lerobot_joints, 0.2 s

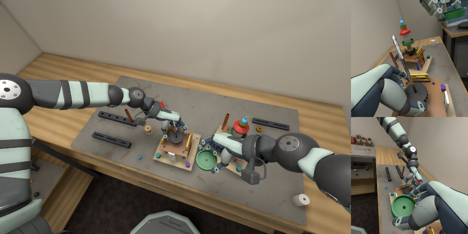R joints 141 57 53 125 28 -31 -36, 378 -92 242, -39 38 -84, 71 71 0, 33, tips 13 8 105, 13 72 106, 5 37 54, -8 35 48. L joints 125 26 29 98 -13 -33 -40, 471 36 133, -42 -33 -85, -57 82 -4, 37, tips 13 -6 104, 13 -73 105, 6 -37 62, -8 -34 55. Torso joints 678. Base. Camera 219 -87 675, 50 23 -83, 32 -94 -7
{"right_j1.pos": 141.3, "right_j2.pos": 57.3, "right_j3.pos": 52.5, "right_j4.pos": 125.1, "right_j5.pos": 27.6, "right_j6.pos": -31.2, "right_j7.pos": -35.7, "right_grip.pos": 41, "right_thumb_x.pos": 12.9, "right_thumb_y.pos": 8.3, "right_thumb_z.pos": 104.7, "right_index_x.pos": 13.2, "right_index_y.pos": 71.6, "right_index_z.pos": 105.6, "right_middle_x.pos": 5.3, "right_middle_y.pos": 36.8, "right_middle_z.pos": 54.4, "right_ring_x.pos": -8.1, "right_ring_y.pos": 35.1, "right_ring_z.pos": 48.4, "left_j1.pos": 125.1, "left_j2.pos": 25.6, "left_j3.pos": 29.3, "left_j4.pos": 98.5, "left_j5.pos": -13.0, "left_j6.pos": -32.8, "left_j7.pos": -39.7, "left_grip.pos": 45, "left_thumb_x.pos": 12.8, "left_thumb_y.pos": -5.6, "left_thumb_z.pos": 104.0, "left_index_x.pos": 12.7, "left_index_y.pos": -72.7, "left_index_z.pos": 105.4, "left_middle_x.pos": 5.5, "left_middle_y.pos": -36.7, "left_middle_z.pos": 62.1, "left_ring_x.pos": -8.2, "left_ring_y.pos": -33.7, "left_ring_z.pos": 55.2, "t1.pos": 677.8, "forward.pos": 0.0, "left.pos": 0.0, "turn_left.pos": 0.0}

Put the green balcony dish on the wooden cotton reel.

{"right_j1.pos": 141.3, "right_j2.pos": 57.2, "right_j3.pos": 52.5, "right_j4.pos": 125.0, "right_j5.pos": 27.6, "right_j6.pos": -31.2, "right_j7.pos": -35.7, "right_grip.pos": 23, "right_thumb_x.pos": 13.4, "right_thumb_y.pos": 15.5, "right_thumb_z.pos": 104.5, "right_index_x.pos": 13.6, "right_index_y.pos": 64.9, "right_index_z.pos": 105.5, "right_middle_x.pos": 5.3, "right_middle_y.pos": 36.9, "right_middle_z.pos": 54.4, "right_ring_x.pos": -8.1, "right_ring_y.pos": 35.2, "right_ring_z.pos": 48.3, "left_j1.pos": 126.0, "left_j2.pos": 26.3, "left_j3.pos": 29.4, "left_j4.pos": 96.4, "left_j5.pos": -12.9, "left_j6.pos": -35.9, "left_j7.pos": -38.8, "left_grip.pos": 46, "left_thumb_x.pos": 12.9, "left_thumb_y.pos": -5.0, "left_thumb_z.pos": 104.0, "left_index_x.pos": 12.6, "left_index_y.pos": -72.8, "left_index_z.pos": 105.4, "left_middle_x.pos": 5.5, "left_middle_y.pos": -36.7, "left_middle_z.pos": 61.8, "left_ring_x.pos": -8.1, "left_ring_y.pos": -33.7, "left_ring_z.pos": 54.8, "t1.pos": 677.8, "forward.pos": 0.0, "left.pos": 0.0, "turn_left.pos": 0.0}
